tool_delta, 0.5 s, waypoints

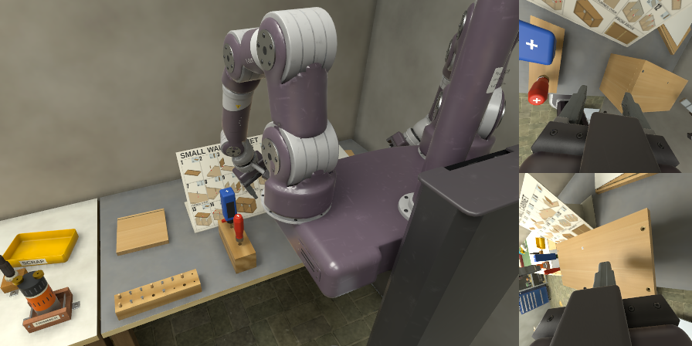R 403 619 951, -65 74 16, 74 58 33, 0. L 2 607 799, 34 89 31, 78 -45 44, 66. Base. Camera 1659, -1 57 82, 100 2 0

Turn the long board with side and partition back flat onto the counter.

R501501501500500500500 L493508513484504496500
